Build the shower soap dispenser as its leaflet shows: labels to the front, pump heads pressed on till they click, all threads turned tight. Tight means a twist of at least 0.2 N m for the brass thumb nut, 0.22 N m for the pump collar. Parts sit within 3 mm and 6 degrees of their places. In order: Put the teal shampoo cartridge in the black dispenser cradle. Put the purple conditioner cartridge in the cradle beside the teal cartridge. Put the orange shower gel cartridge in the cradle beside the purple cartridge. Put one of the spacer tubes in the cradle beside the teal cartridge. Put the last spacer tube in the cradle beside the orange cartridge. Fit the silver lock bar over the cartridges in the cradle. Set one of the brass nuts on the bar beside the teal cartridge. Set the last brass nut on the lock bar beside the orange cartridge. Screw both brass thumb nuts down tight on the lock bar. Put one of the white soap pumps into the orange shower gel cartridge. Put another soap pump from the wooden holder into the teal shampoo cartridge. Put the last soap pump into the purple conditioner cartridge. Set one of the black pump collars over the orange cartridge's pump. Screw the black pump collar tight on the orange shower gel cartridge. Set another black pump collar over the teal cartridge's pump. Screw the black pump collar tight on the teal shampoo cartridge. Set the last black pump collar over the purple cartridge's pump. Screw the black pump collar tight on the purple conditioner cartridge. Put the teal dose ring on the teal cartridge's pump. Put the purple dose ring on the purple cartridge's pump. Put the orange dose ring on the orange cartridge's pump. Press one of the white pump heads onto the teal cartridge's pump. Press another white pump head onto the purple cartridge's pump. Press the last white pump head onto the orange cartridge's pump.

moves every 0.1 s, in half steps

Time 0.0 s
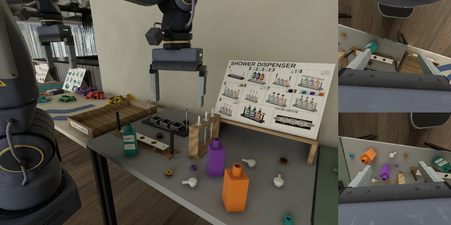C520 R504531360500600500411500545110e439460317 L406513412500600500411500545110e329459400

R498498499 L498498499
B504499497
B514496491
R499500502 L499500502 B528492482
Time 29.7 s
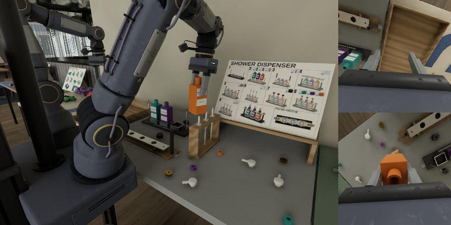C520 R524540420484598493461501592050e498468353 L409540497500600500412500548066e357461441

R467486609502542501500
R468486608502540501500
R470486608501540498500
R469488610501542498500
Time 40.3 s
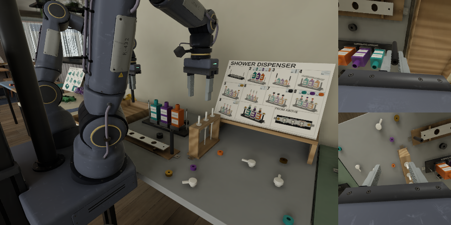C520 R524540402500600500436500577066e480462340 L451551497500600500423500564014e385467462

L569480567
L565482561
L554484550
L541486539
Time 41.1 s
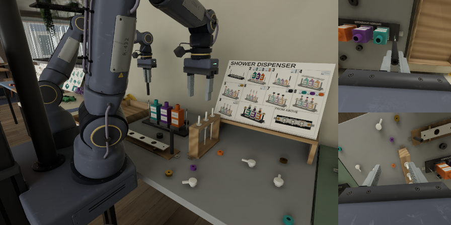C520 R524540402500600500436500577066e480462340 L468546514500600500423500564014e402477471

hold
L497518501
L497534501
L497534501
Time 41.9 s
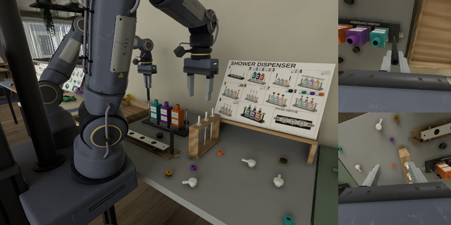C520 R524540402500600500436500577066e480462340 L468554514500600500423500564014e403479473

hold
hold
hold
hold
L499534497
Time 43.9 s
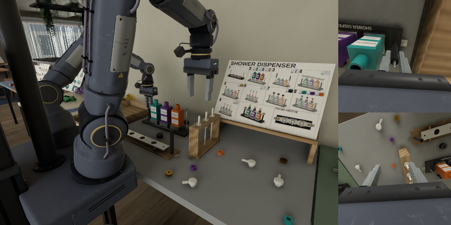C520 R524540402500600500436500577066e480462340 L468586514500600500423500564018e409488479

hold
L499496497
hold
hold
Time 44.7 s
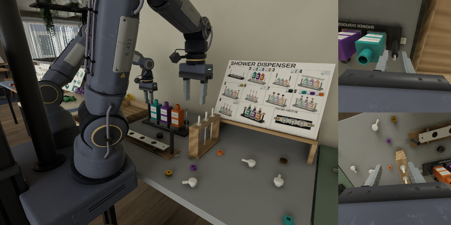C520 R521544404500600500434500575060e481462341 L468579514500600500423500564029e407485478

R443564538500490500500 L493396497500498500500
R440568539501490498500 L485392494500496500500
R443566538503488499500 L473398492500494500500
R445568537502488501500 L454404487500492500500
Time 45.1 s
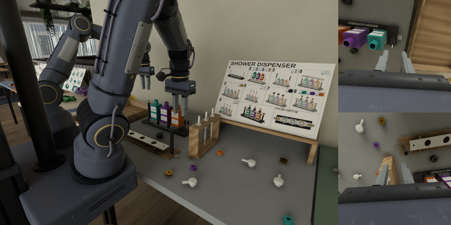C520 R507560414500600500427500568029e489464346 L464554513501600501421500561029e401477472

R450570535500490500500 L437414480500492500500
R463564524500492500500 L421430477499492502500
R478550513502492501500 L412446473499494502500
R490530505 L402460469500494500500
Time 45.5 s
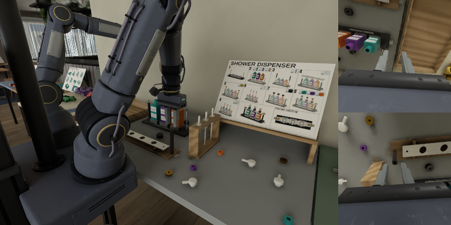C520 R501573419500600500423500564029e497467356 L447540508501600501418500557029e386468463

L397472467498492499500
L394482469497492501500
L395488471499492502500
L396492469499492502500
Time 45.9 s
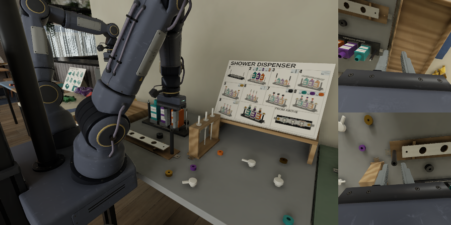C520 R501574419500600500423500564029e498468356 L424536501501600500414500552029e368463451

L401500469499494502500
L423514477500496500500
L448524485500496500500
L471520491499496502500
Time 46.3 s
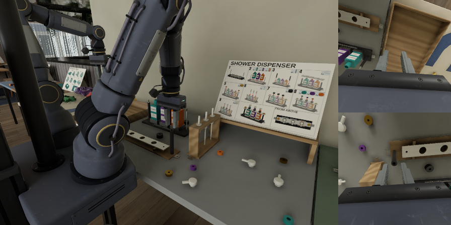C520 R500574419500600500423500564029e498468356 L410539497501600500413501549029e357461442

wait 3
L499498497
hold
L499498497
hold
hold
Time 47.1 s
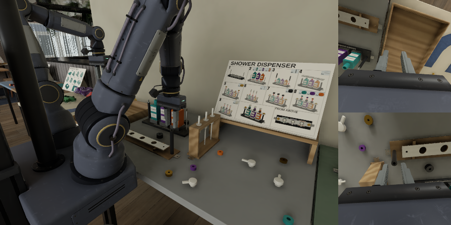C520 R501574419500600500423500564029e498468356 L409540497500600500412500548029e357461441

R501536498
R501570496e542528537
R501564498 L501500498
R499538497
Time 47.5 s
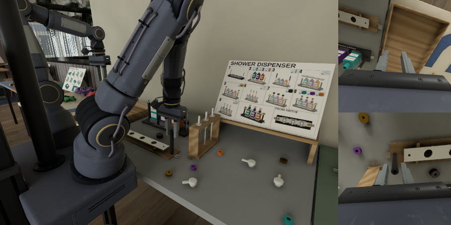C520 R501586419500600500423500564029e504472362 L409540497500600500412500548029e357461441

R497518497
hold
hold
R500498500500500500478
hold
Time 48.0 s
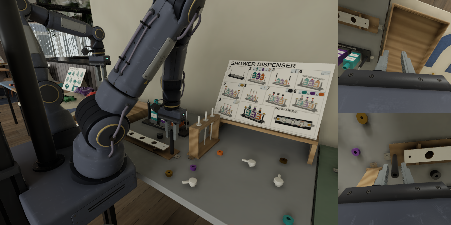C520 R501587419500600500423500564029e505473363 L409540497500600500412500548029e357461441

hold
hold
R499500497
hold
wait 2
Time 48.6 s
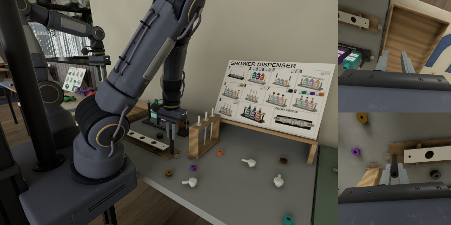C520 R501587419500600500423500564015e505473364 L409540497500600500412500548029e357461441

R499476497
R499450497
R501424503
R503410510
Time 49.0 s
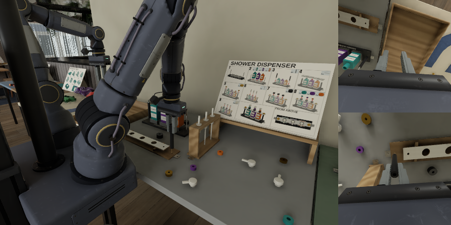C520 R501580419500600500423500564015e501469358 L409540497500600500412500548029e357461441

R510406525
R516414542
R523426562
R527442575
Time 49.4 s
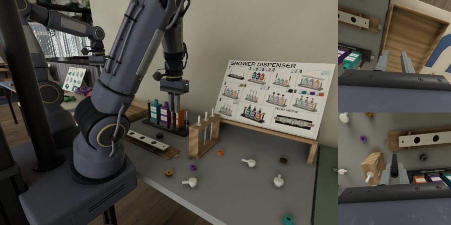C520 R504559428500600500423500564015e498467357 L409540497500600500412500548029e357461441

R533456583
R535466588e538532568
R534474590e536536574
R536478593
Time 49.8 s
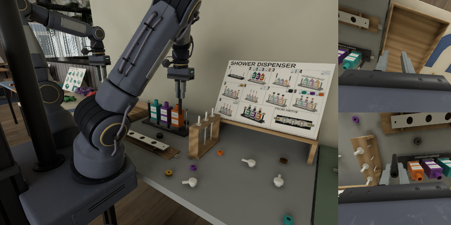C520 R511551444499600500423500564015e505474371 L409540497500600500412500548029e357461441

R536480593
R533482587
R528484573 L499498497
R522486555
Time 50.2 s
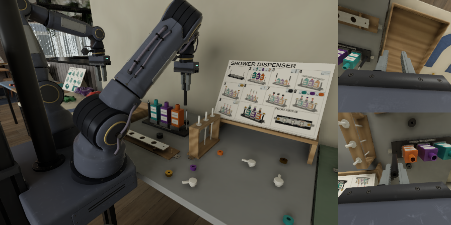C520 R519547466499600500423500564015e508482389 L409540497500600500412500548029e357461441

R513492528
hold
hold
hold
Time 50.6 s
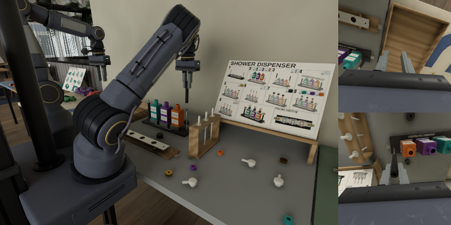C520 R521546470500600500423500564015e507484393 L409540497500600500412500548029e357461441

R501516498
R501534498
R501534498
R501524498
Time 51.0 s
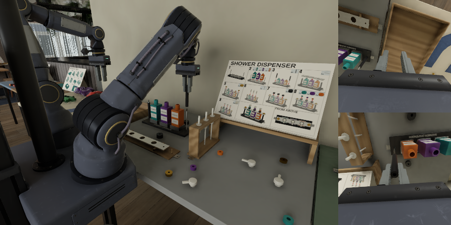C520 R521552470500600500423500564015e508485393 L409540497500600500412500548029e357461441

R499518497
R499514497
R498508499
hold
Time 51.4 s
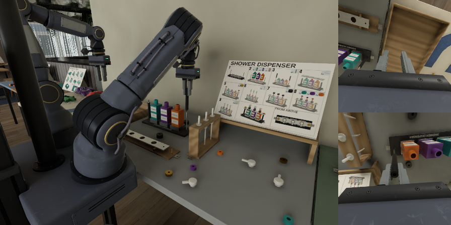C520 R521555470500600500423500564015e509486393 L409540497500600500412500548029e357461441

hold
hold
R501534498e512514502
R501572498e519526507
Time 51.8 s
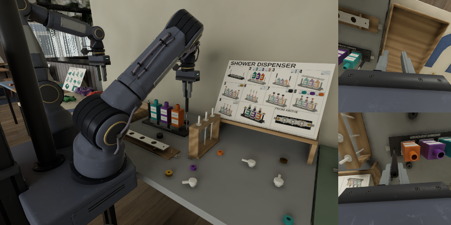C520 R521560470500600500423500564015e510487394 L409540497500600500412500548029e357461441

R501588498e519528512
R499586497e517528513
R499584497e516530515
R499580497e515532516
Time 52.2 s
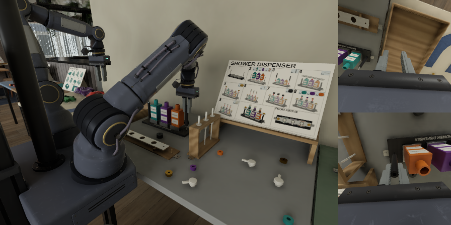C520 R521579470500600500423500564015e514493396 L409540497500600500412500548029e357461441

R499554497
R499530497
R499510497
hold
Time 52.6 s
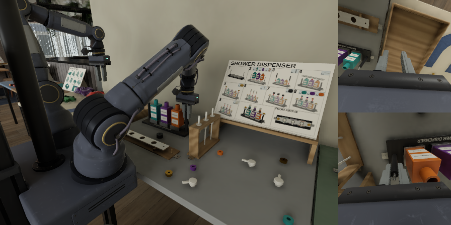C520 R521585470500600500423500564015e515496398 L409540497500600500412500548029e357461441

hold
R499500497500500500514
hold
hold
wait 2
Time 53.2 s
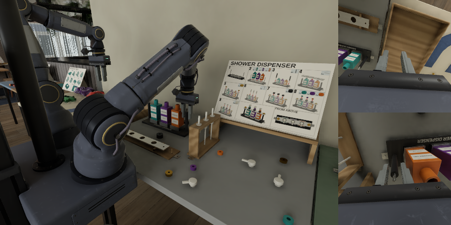C520 R521586470500600500423500564029e515496398 L409540497500600500412500548029e357461441

R500498500
hold
hold
hold
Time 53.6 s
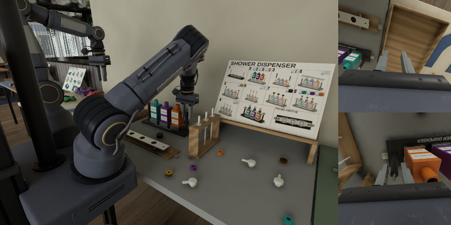C520 R521586470500600500423500564029e515497398 L409540497500600500412500548029e357461441

R499468497
R499436497
R497412497500496500500
R491410495500488500529
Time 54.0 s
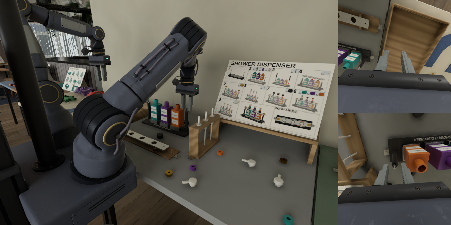C520 R521574470500600500422500563029e513492395 L409540497500600500412500548029e357461441

R468418488500468500500
R443440476500448500500
R420472468500440500500e492474469
R414504463500440500500e498486478
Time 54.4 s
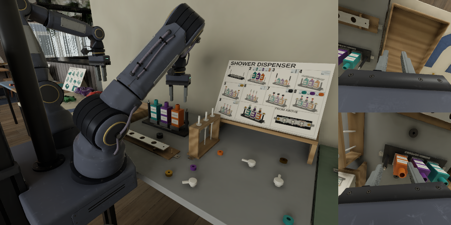C520 R507562465500600500404500528058e510484389 L409540497500600500412500548029e357461441

R409526463500438500500
R413536465498438499500
R415542466497438501500
R415546464499438502500
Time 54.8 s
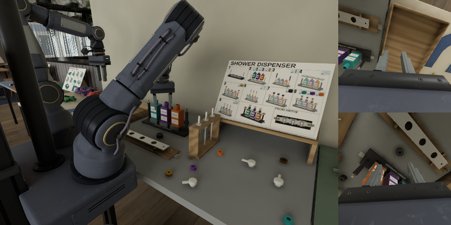C520 R488570457500600500402500481058e509483387 L409540497500600500412500548029e357462441

R417548464502438501500
R418548467500440500500e504514523
R420552468500440500500e505522532
R428556471500440500500
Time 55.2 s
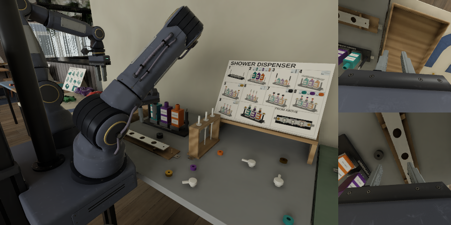C520 R471582451501600500420501440058e509485392 L409540497500600500412500548029e357461441

R446554478499450502500
R465546485499462502500
R485526490500480500500
hold
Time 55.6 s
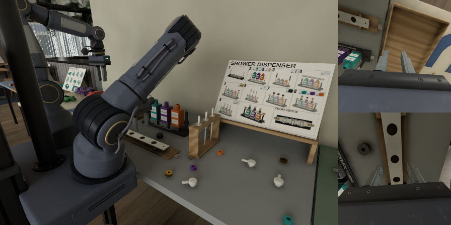C520 R465590448500600500437500422058e509490398 L409540497500600500412500548029e357461441

hold
hold
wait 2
R502500501
hold
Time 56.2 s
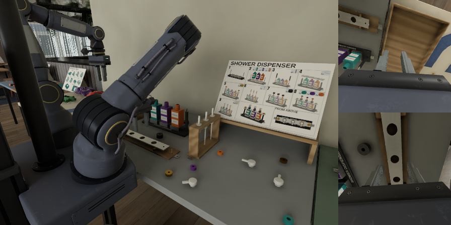C520 R465590448500600500437500423058e509490398 L409540497500600500412500548029e357461441

hold
R499498497
hold
R499504497
R499536497
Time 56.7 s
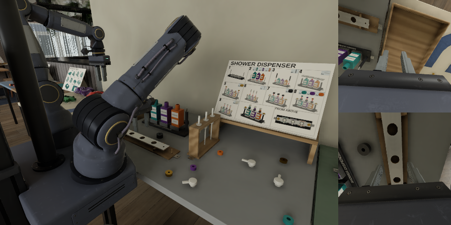C520 R465590448500600500437500423058e509490399 L409540497500600500412500548029e357461441

R498564499
R498560499
R499540497
R500518496
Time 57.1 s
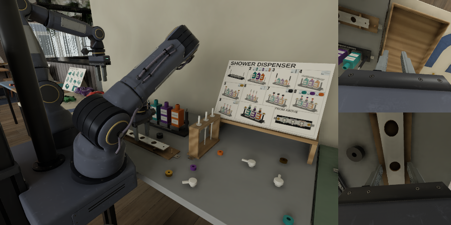C520 R465602448500600500437500423058e509496405 L409540497500600500412500548029e357461441

hold
hold
R500498500500500500475
hold
hold
